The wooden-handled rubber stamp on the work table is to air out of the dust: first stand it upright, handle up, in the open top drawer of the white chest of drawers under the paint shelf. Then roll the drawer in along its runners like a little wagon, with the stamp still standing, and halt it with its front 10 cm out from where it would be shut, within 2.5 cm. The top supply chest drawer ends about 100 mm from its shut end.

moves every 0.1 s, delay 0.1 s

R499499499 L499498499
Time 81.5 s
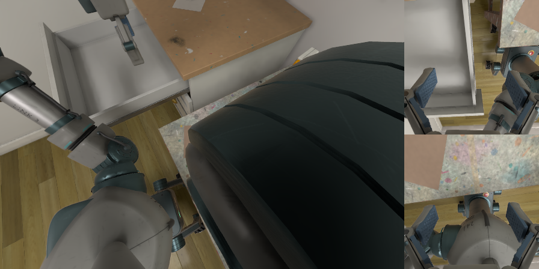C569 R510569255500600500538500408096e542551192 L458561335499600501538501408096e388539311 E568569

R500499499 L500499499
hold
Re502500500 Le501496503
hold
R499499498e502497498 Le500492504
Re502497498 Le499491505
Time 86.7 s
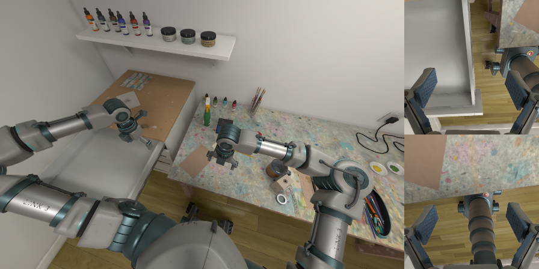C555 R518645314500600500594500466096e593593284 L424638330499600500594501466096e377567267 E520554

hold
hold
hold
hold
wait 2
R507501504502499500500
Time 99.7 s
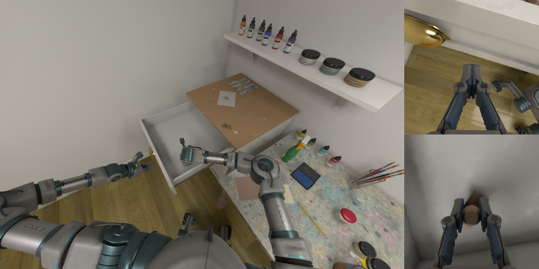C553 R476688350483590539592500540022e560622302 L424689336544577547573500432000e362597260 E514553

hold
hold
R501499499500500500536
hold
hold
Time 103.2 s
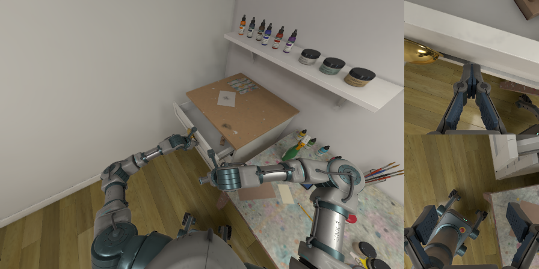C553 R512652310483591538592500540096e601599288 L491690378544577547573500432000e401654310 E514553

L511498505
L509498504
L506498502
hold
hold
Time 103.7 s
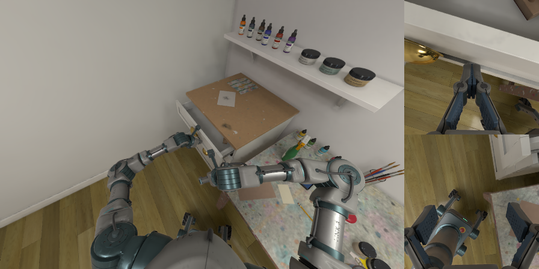C553 R512652310483591538592500540096e600599288 L496690381544577547573500432000e406655312 E514553

L495498495
L487498490500500500527
L475496484
L468492479500500500540
L466488478500501500540
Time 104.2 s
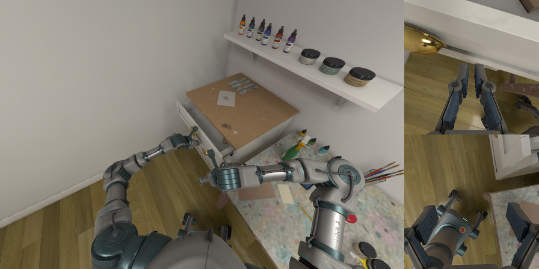C553 R511652310483591538592500540096e600599288 L490689377544577547573500432017e400654309 E514553

L469486480500501500540
L477488485500500500539
L486492489
L494495494
hold
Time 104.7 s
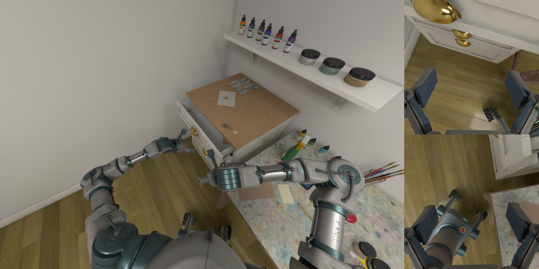C553 R512652310483591538592500540096e600599288 L477684369544576547573500432096e386648301 E514553

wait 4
L500498499
L500497498
hold
hold
L501498499
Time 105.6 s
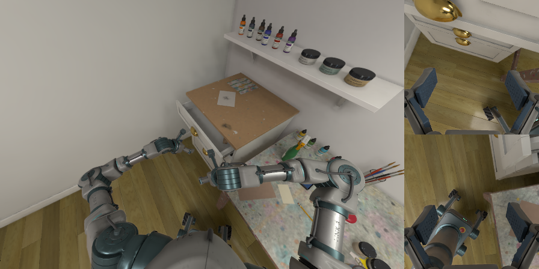C553 R512652310483591538592500540096e600599288 L476683368544577547573500432096e385647300 E514553

hold
hold
hold
hold
hold
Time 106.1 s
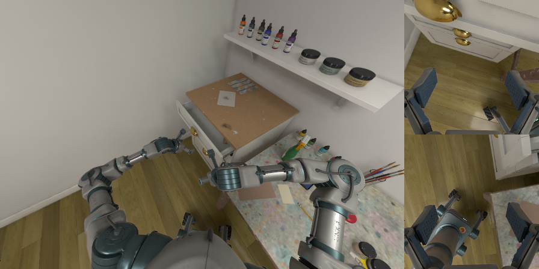C553 R512652310483591538592500540096e600599288 L476683368544577547573500432096e385647300 E514553

hold
hold
hold
hold
hold
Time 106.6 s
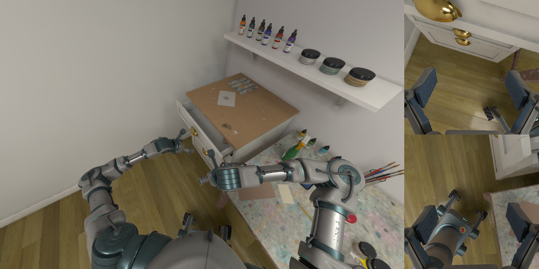C553 R512652310483591538592500540096e600599288 L476683368544577547573500432096e385647300 E514553

done
